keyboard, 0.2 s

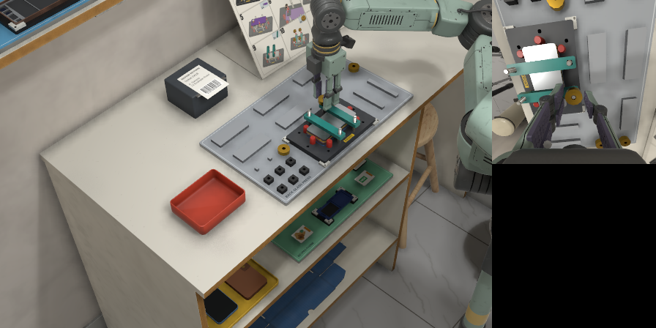R 135 1150 1288, 0 100 0, -62 0 79, 36. Base. Camera 2080, -4 73 68, 100 5 0

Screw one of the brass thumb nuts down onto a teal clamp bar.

> w1 q26
